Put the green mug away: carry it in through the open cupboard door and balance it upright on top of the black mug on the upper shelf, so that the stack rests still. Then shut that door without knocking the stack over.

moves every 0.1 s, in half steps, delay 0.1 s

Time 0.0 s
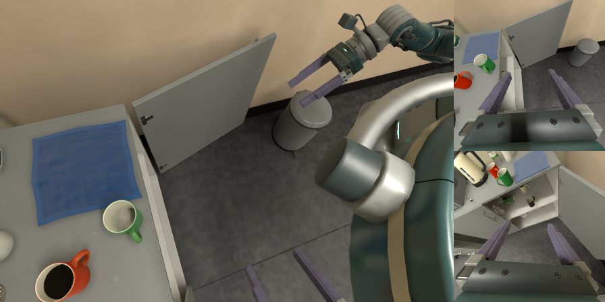C567 R556618345432565466493541591080e648598377 L532609251474567570595505530080e599586195

hold
R500506500 L500506500
R500518500e500518500 L500518500e500518500
R500536500e500536500 L500536500e500536500
R500550500e500548500 L500550500e500548500
R500556500e503550495 L500558500e503550502
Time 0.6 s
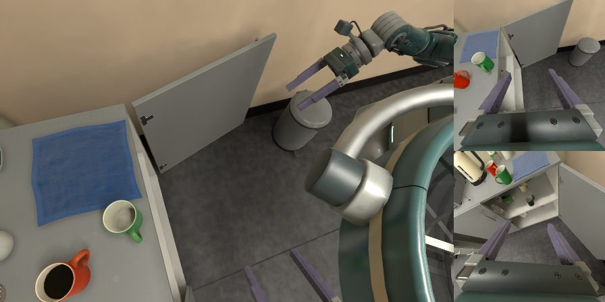C567 R556623345432565466493541591080e648601377 L532614252474567570595505530080e599589196

R500552500e502546497 L500552500e502548501
R500548500e501546498 L500546500e502546501
R500544500e499544502 L500542500e500544500
R500540500e499544502 L500540500e498544499
R500526500e495538507 L500528500e495538497
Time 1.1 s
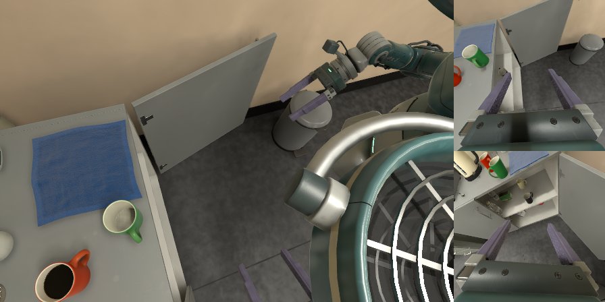C567 R556635345432565466493541591080e649613377 L532625251474567570595505530080e599601196

hold
R500502500
hold
hold
hold
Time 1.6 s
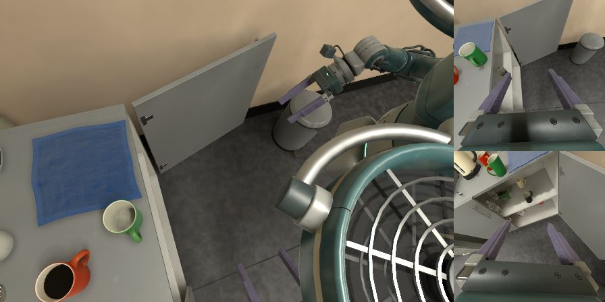C567 R556638345432565466493541591080e648618377 L532629252474567570595505530080e599605195

L493504500495506507500e489512502
L484508502491512513500e477524506
L476512503486518520500e465536512
L471514504483522522500e460528509
L466516504480524525500e458512501
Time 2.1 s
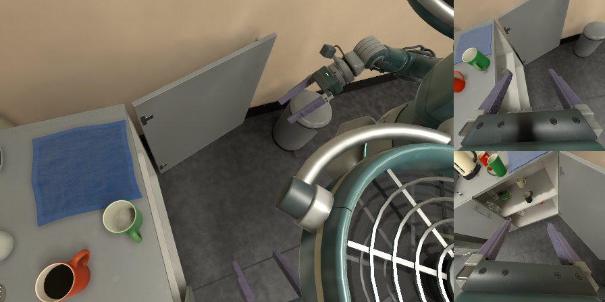C567 R556638345432565466493541591080e648618377 L529630252474569568597516521080e595609197

L466516504479524527500
R500500500 L467516502479524527500
L466516504480524525500
L466516504482524526500
L466516504482524526500
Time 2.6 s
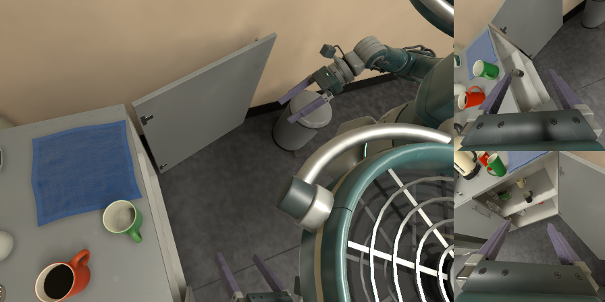C567 R556638345432565466493541591080e648618377 L521634253472574561592538496080e586610196

L467516502481524528500
L467516502479524527500
L466514504479524527500
L466514504480524525500
L464514502482524526500
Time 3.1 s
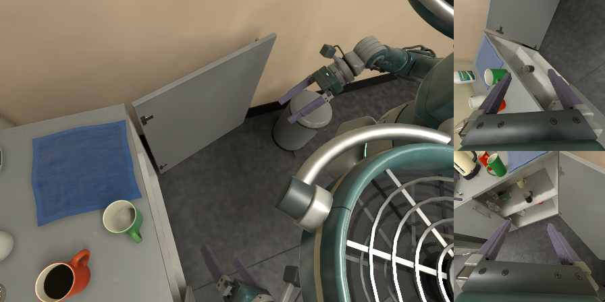C567 R556638345432565466493541591080e648618377 L513638253468577555580554472080e579609195

L466514504482524526500
L466516504481524528500
L466516504479524527500
L466514504480524525500
L465512505480524525500
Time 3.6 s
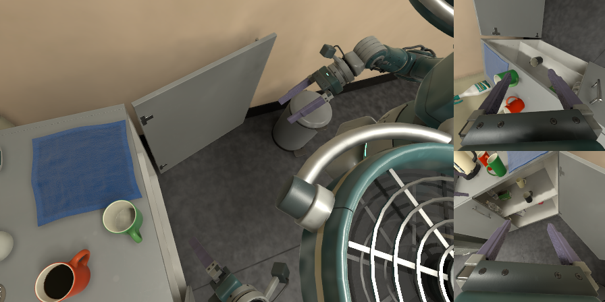C567 R556638345432565466493541591080e648618377 L505642254461578549558562447080e573607195

L465514505482524526500
L466514504482524526500
L466512504482524526500
L466512504482524526500
L465514505481524528500
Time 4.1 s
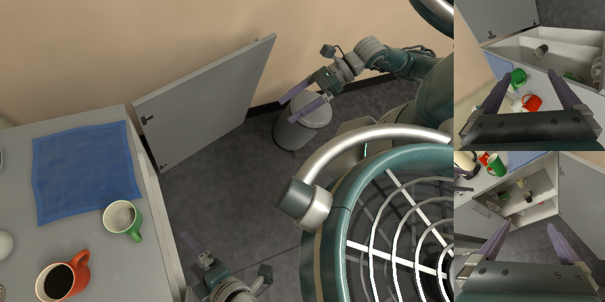C567 R556638345432565466493541591080e648618377 L496645255454576546531562427080e568604194

L465514505479524527500
L465512505479524527500
L466510508482524526500
L467512509482524526500e476484503
L467512509480524525500e473482504
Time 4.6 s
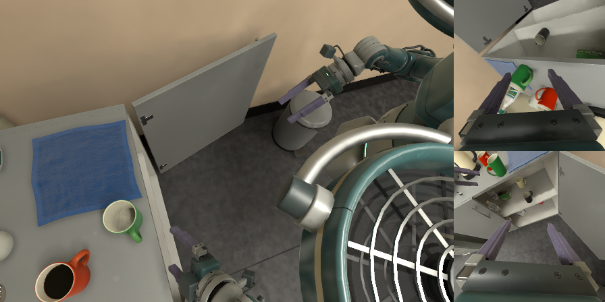C567 R556638345432565466493541591080e648618377 L487649257446572543497550414080e562601195

L467510509480524525500e474486506
L467510509480524525500e477492509
L468510512482524526500
L468510512482524526500
L468510515482524526500
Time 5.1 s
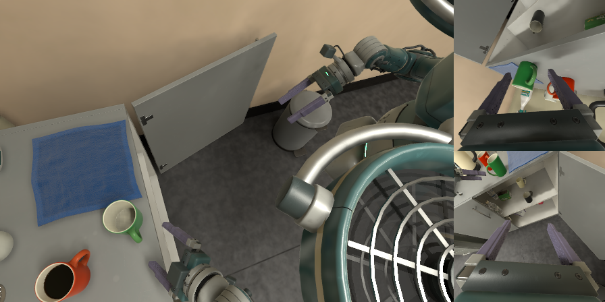C567 R556638345432565466493541591080e648617377 L478651259439566544470531410080e556599197

L468510515480524525500
L469508517480524525500
L470508519480524525500
L477506516484520523500
L481506514488516518500
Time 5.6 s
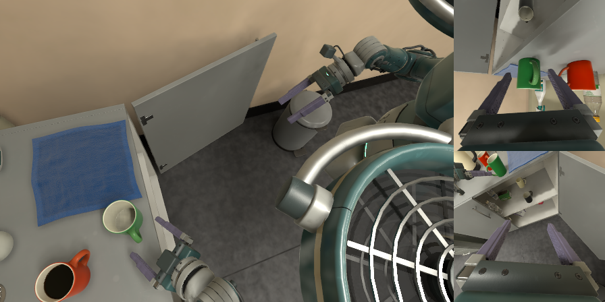C567 R556638345432565466493541591080e648617377 L471653263435561546449509415080e552603201

L487504508493508510500
L494504505
L499502502500500500500
hold
hold
L491504506498498499500
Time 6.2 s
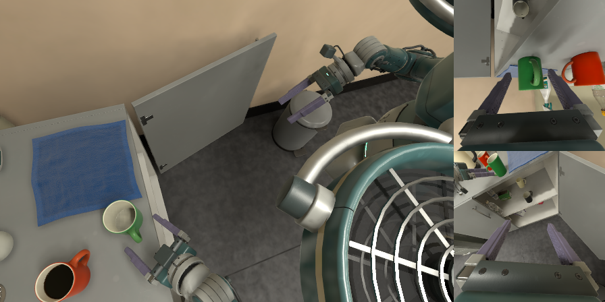C567 R556638345432565466493541591080e648617377 L469654265434558547442500418080e550605203

L482510512496496495500
L470518523496494492500e471522539
L463522530494492491500e463518547
L463518530496494492500e463512547
L466512525496496495500e469502539
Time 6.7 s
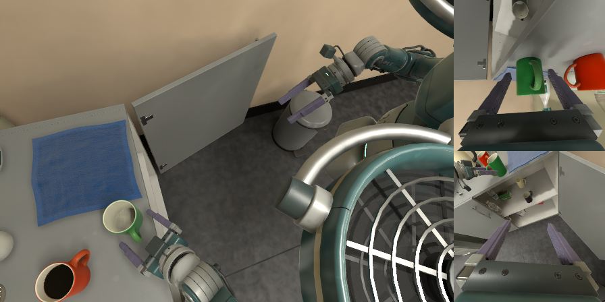C567 R556638345432565466493541591080e648618377 L463658269435562543445500416080e546608210

L472508520e474496531
L473506518e476494528
L478504514e481496524
L482504512e485496519
L490502508e492498512
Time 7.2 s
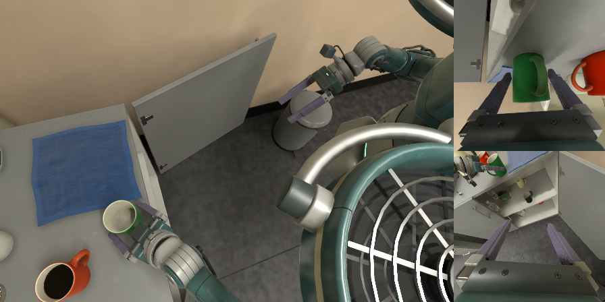C567 R556638345432565466493541591080e648618377 L456660273435564541447500415080e539608218

hold
hold
L501502498500500500460
L500500500500500500460
L500500500500500500460
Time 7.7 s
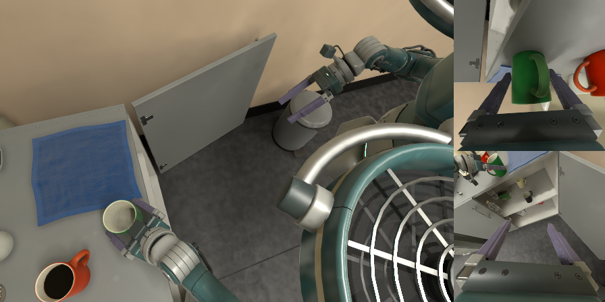C567 R556638345432565466493541591080e648618377 L455660275435564541447500415080e538608220

hold
hold
hold
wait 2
L500500500500500500460
L500500500500500500490
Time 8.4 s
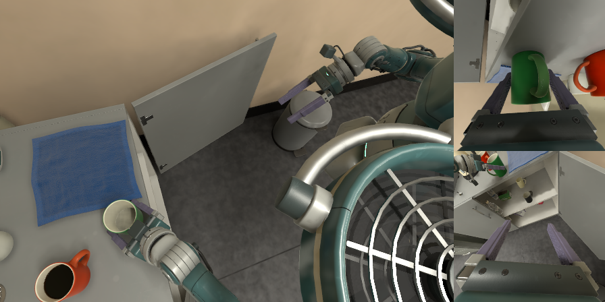C567 R556638345432565466493541591080e648618377 L455660275435564541447500415072e538608220

L500500500500500500490
L500500500500500500490
hold
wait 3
L500488500
L503474502500502500500
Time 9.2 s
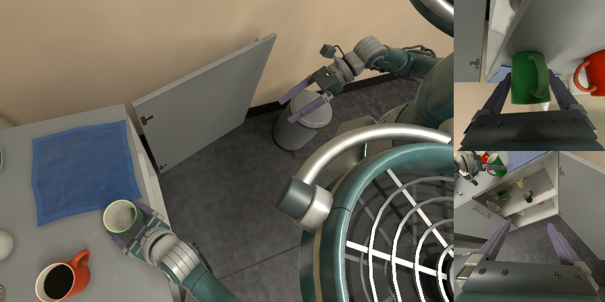C567 R556638345432565466493541591080e648618377 L455660275435564541447500415072e538608220

L520462516500508500500
L542464534500514500500
L569482554500522500500
L583500566500528500500
L585510567500528500500
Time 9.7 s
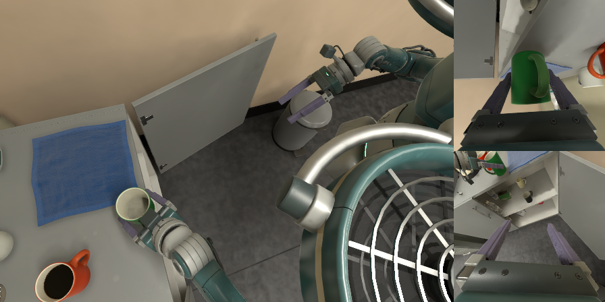C567 R556638345432565466493541591080e648618377 L462653281439565546439500420072e539605216

L579510561500526500500
L561508546501520498500
L539506529501514498500
L517502514
hold
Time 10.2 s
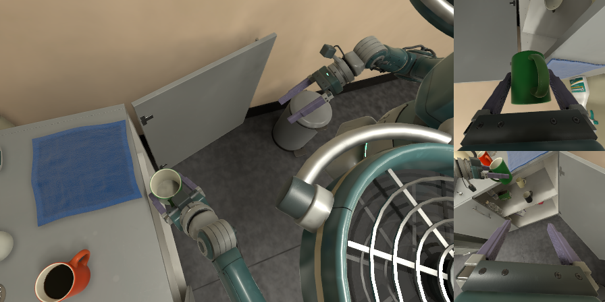C567 R556638345432565466493541591080e648618377 L479656294450565557425500434072e540607215

L500498500
L500498500
hold
hold
R500502500 L500502500
R500510500e500510500 L500508500e503512499
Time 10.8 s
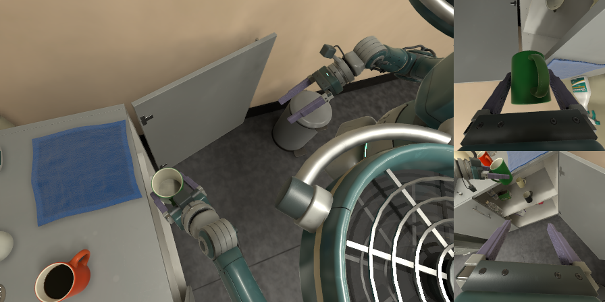C567 R556638345432565466493541591080e648618377 L480656295450565557425500434072e540607215

R500520500e500522500 L498520499e501524498
R500532500e499534502 L498530499e501534498
R498540499e500542500 L498540499e500540500
R498550499e502546497 L500548500e502546501
R500554500e503548495 L500554500e502548501
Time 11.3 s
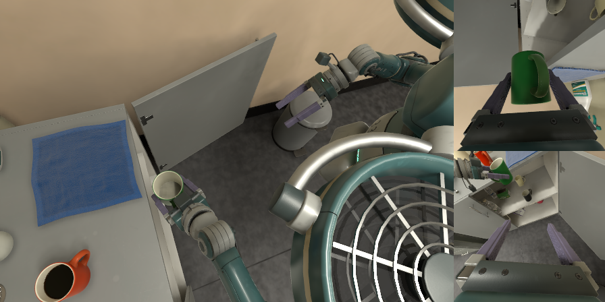C567 R556645345432565466493541591080e648623377 L480663295450565557425500434072e541613215

R500554500e504546498 L500552500e502548501
R499548502e500544500 L500546500e500546500
R499544502e499544502 L499540502e501544498
R500542500e499544502 L500540500e498542499
R500544500e500546500 L500544500e501544498
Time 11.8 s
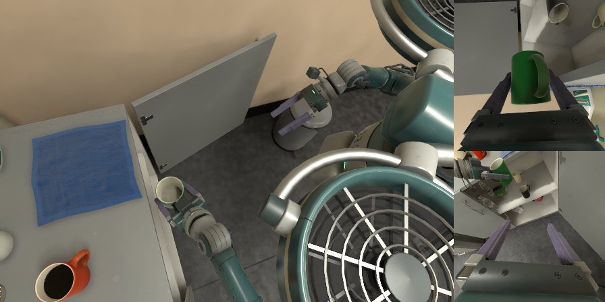C567 R556658345432565466493541591080e649635377 L480675295450565557425500434072e541625215

R500544500e500544500 L500544500e501544498
R500544500e500544500 L500544500e500544500
R500544500e500544500 L500540500e499542497
R500546500e500546500 L498544499e501544498
R500544500e500546500 L498542499e500544500
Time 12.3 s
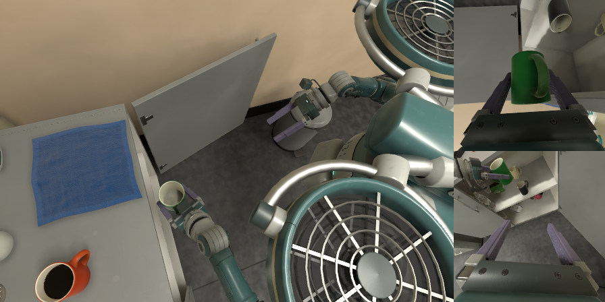C567 R556669345432565466493541591080e649646377 L480687295450565557425500434072e541636215

R500546500e500546500 L499546502e500546500
R500544500e499546502 L500544500e501546498
R500546500e499546502 L500544500e501546498
R498546499e499546502 L500544500e501546498
R498548499e500548500 L500546500e500546500
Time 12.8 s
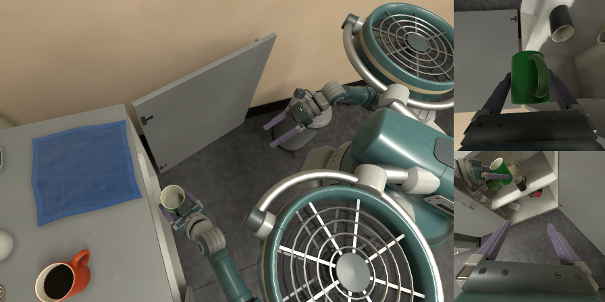C567 R556680345432565466493541591080e649657377 L480698295450565557425500434072e541648215

R499546502e500548500 L500546500e500546500
R499544502e500548500 L498544499e501546498
R500538500e498544503 L498536499e499542497
R498530499e497538505 L500528500e498536496
R500518500e498524503 L500516500e499522497
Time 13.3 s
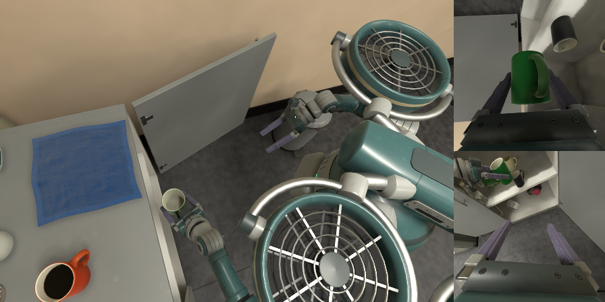C567 R556691345432565466493541591080e648669377 L480709295450565557425500434072e541659215

hold
hold
hold
hold
hold
L487504498502496501500
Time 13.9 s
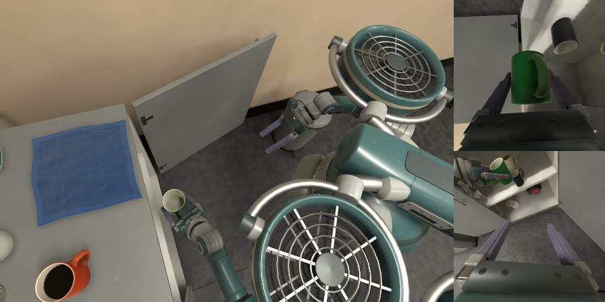C567 R556692345432565466493541591080e648672377 L480710295450565557425500434072e541662215

L472510495502490501500
L446520490499480502500
L427526487499472502500
L414530485500466500500
L409532484502464501500
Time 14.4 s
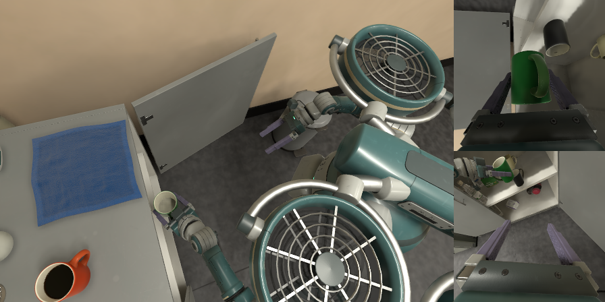C567 R556693345432565466493541591080e648672377 L473713293445564553431500428072e540665220

L409530484502464501500
L417530487499468502500
L432522490500478500500
L447516493500488500500
L461510493e479478539
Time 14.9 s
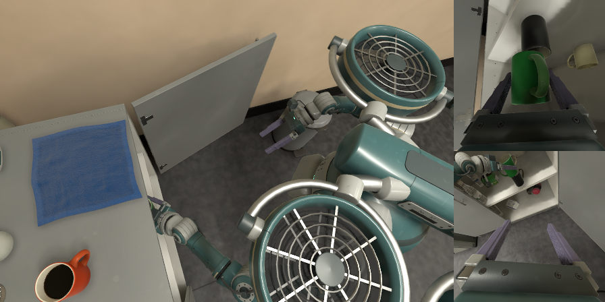C567 R556693345432565466493541591080e648672377 L452721290432564536454500411072e535669237

L470504494e480476530
L481502496e488484521
L491502499e495492511
hold
L499502497
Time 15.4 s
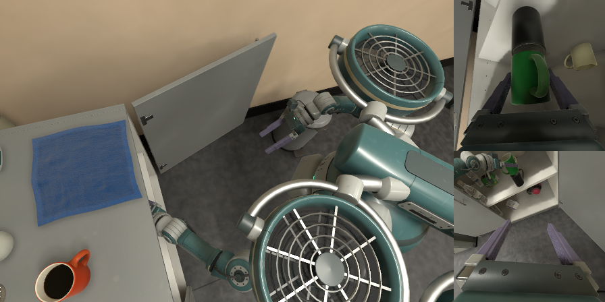C567 R556693345432565466493541591080e648672377 L444723289431564534456500410072e532665245

hold
hold
hold
L500502500
L498506499
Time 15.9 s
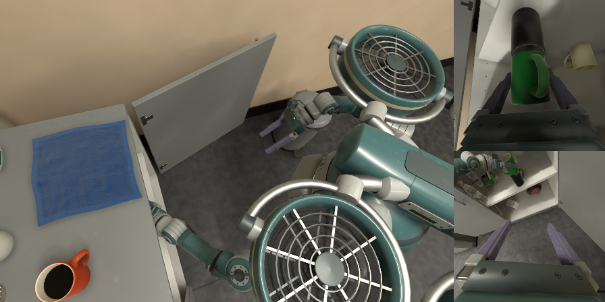C567 R556693345432565466493541591080e648672377 L444724288431564534457500410072e531665245

L498510496
L498510496
L499510497497500501500
L500510500e496494509
L500510500
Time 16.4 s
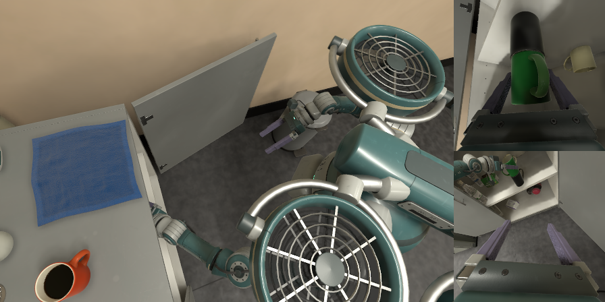C567 R556693345432565466493541591080e648672377 L444726288431564533456499410072e532665246

L498508499
L500498500
hold
hold
hold
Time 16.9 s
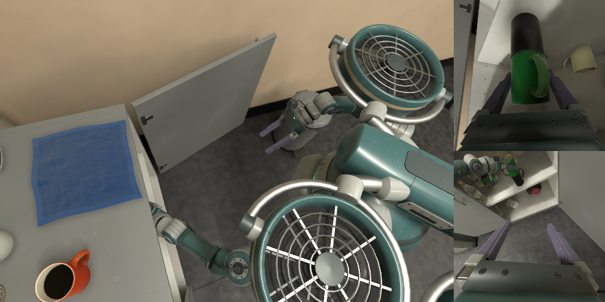C567 R556693345432565466493541591080e648672377 L444726288431564533457499410072e531664247

hold
hold
L498500499500500500510
hold
hold
L500500500
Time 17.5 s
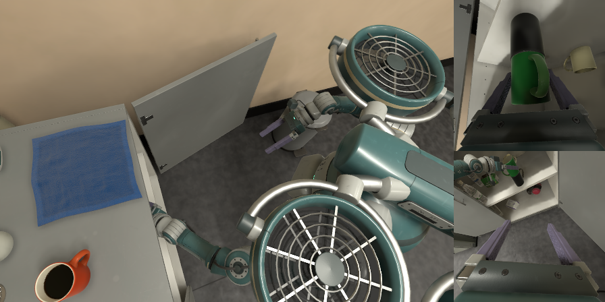C567 R556693345432565466493541591080e648672377 L444726288431564533457499410074e531664247

hold
hold
R499500502500500500495
R496498509500502500500 L504500498503500499500
R492496519503506499481 L505500496504500498500
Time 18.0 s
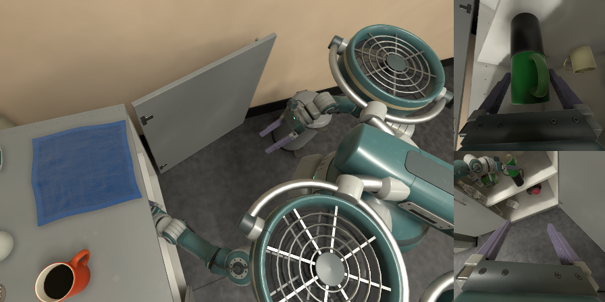C567 R556693345432565466493541591080e648672377 L444726288431564533457499410080e531664247

R484492535504512498500 L509500494
R476490549506518499474 L513500495
R468486568507522497500 L518500491
R464484577509526497473 L525500488
R463480583509528497500 L533498484
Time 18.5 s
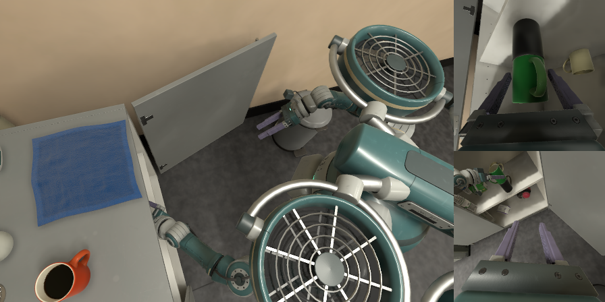C567 R551690356430567478506537593039e644671379 L447726286431564534457501410080e532665241

R464480582508528498479 L546494475
R464482582508528498500 L566494460
R465482580509528497491 L583488453500504500500
R465482583509528497500 L589464459499508497500
R465482583509528497494 L581438473499510497500
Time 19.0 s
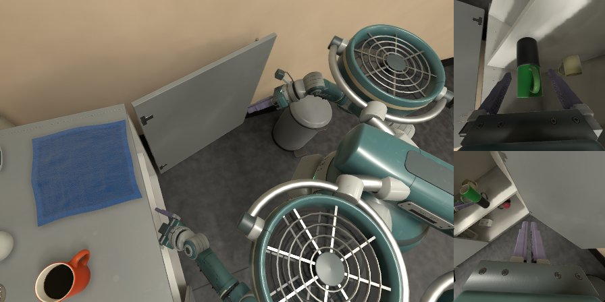C567 R541686377429570500529529591006e634670382 L462724278432564535456501410080e539667223

R465482583509528497500 L570414490498510496500
R465480580511528498500 L559404502498510496500
R466480581511528498500 L552396509498510496500
R466480581509526497500 L548394511499510497500
R470482572508524498500 L545398512499510497500
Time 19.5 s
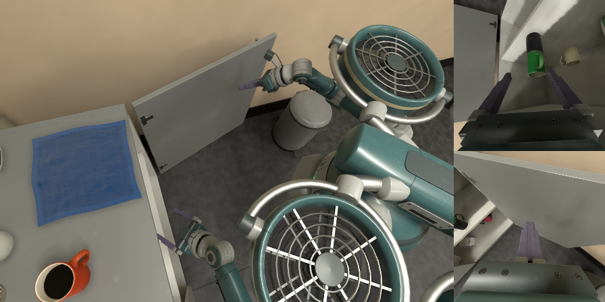C567 R532681397433571522550521584000e622667384 L478702276436567538449500414080e543653206

R477486559508520498500 L541408511498510496500
R485492540506514499500 L530430509498508496500
R490494525503508499500 L520456506498506499500
R495496511 L509478504
hold
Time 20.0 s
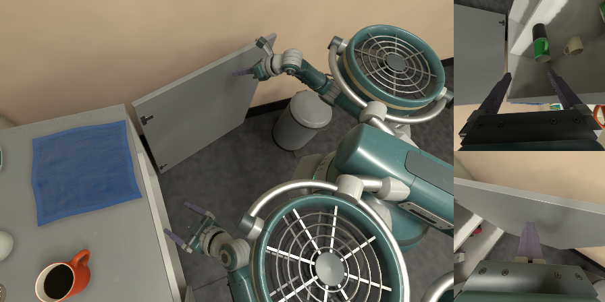C567 R528678408438571533561517577000e613663384 L486684278439568541444500417080e544643202

hold
hold
R502496501 L500494500
R502482501e498484499 L500482500e501482498
R500462500e498466499 L500464500e501464498
R498448499e497452501 L500448500e500452500
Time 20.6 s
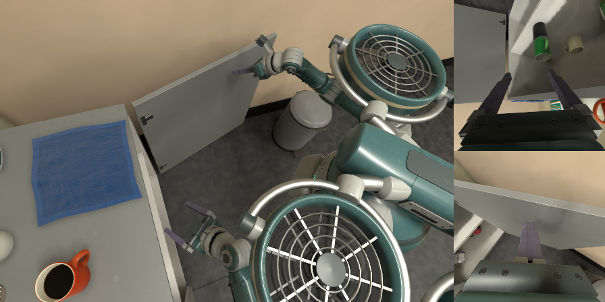C567 R528676409438571534561517577000e613662384 L486681278439568541444500417080e544641202

R498450499e497452501 L500448500e500454500
R500450500e499452502 L500450500e500454500
R500454500e500454500 L500456500e500456500
R500464500e504458498 L500464500e500456500
R500482500e504474498 L500482500e500472500
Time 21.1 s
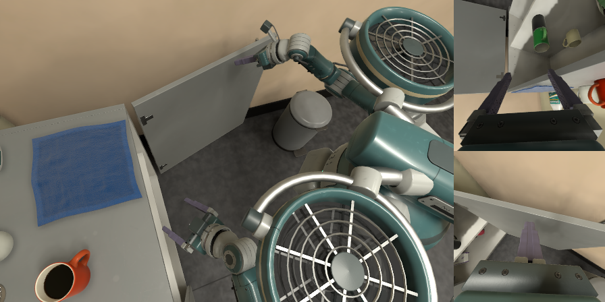C567 R528663409438571534561517577000e613650384 L486669278439568541444500417080e544630202

R500496500
L500502500
hold
hold
hold
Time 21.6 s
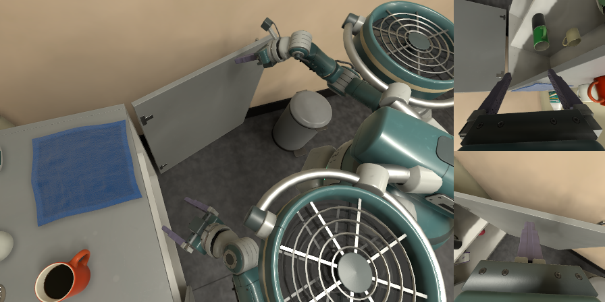C567 R528662408438571533561517577000e613647384 L486668278439568541444500417080e544626202

R494500513 L501486498500500500460
R485502529 L504474498500500500460
R471502553 L507468497500500500460
R462502571502498501500 L509472497500502500460
R456502582 L507482497500502500460
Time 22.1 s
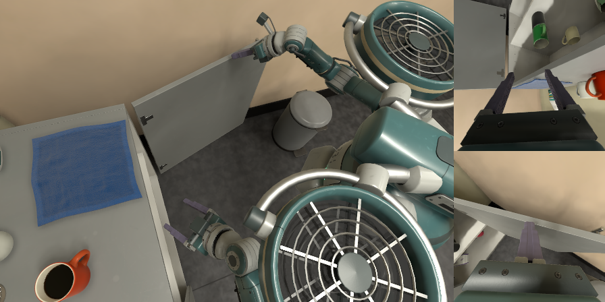C567 R524663416438571533561517577000e611645384 L487663278439568541444500417062e544625201

R457506584502498501500 L503492499500500500460
R460520577 L500498500500500500460
R467536562 L500500500500500500460
R483556532502500501500
R496564509502498501500
